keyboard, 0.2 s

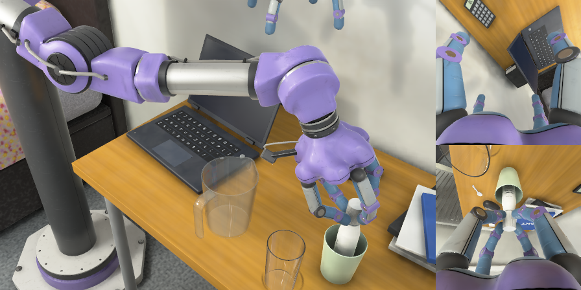R 246 558 512, 43 89 -15, 83 -32 46, 27, tips 0 -21 179, 24 0 178, 1 26 179, -22 0 179. L 178 368 953, 0 100 0, -57 0 -82, 195, tips 0 110 179, 110 0 179, 0 -110 179, -110 0 179. Camera 742, 1 63 78, 100 -1 0

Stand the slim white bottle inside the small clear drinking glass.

R> x16 thumb 0 -3 1 index 3 0 2 middle 0 4 2 ring -4 0 3
